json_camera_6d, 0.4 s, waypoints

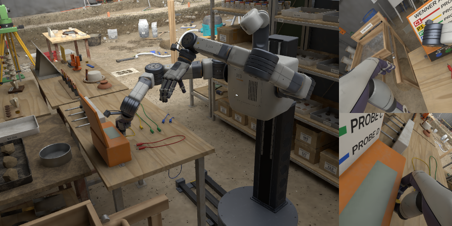R -233 113 1581, 0 92 40, -43 -36 83, 7, tips 9 36 123, 23 58 124, 7 59 124, -10 43 56, -22 42 51. L 15 -77 1339, 7 91 42, 78 -31 55, 96, tips 15 12 123, 21 -106 124, 4 -106 125, -13 -107 122, -28 -104 102. Base. Camera 1600, -7 -91 -42
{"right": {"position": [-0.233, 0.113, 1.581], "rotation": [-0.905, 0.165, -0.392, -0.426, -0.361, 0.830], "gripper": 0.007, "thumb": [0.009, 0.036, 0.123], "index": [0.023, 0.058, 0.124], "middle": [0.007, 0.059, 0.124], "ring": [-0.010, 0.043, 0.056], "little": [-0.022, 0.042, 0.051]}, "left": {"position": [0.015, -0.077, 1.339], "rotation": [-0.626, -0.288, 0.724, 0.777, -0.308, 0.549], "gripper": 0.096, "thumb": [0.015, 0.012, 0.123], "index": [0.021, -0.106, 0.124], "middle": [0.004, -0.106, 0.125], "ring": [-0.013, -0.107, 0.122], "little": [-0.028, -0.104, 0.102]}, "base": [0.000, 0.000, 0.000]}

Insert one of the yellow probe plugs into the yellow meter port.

{"right": {"position": [-0.242, 0.119, 1.575], "rotation": [-0.916, 0.143, -0.376, -0.402, -0.360, 0.842], "gripper": 0.000, "thumb": [0.018, 0.062, 0.111], "index": [0.021, 0.046, 0.120], "middle": [0.005, 0.045, 0.118], "ring": [-0.010, 0.043, 0.056], "little": [-0.022, 0.042, 0.051]}, "left": {"position": [0.013, -0.075, 1.338], "rotation": [-0.626, -0.288, 0.724, 0.777, -0.311, 0.548], "gripper": 0.096, "thumb": [0.015, 0.012, 0.123], "index": [0.021, -0.106, 0.124], "middle": [0.004, -0.106, 0.125], "ring": [-0.013, -0.107, 0.122], "little": [-0.028, -0.104, 0.102]}, "base": [0.000, 0.000, 0.000]}
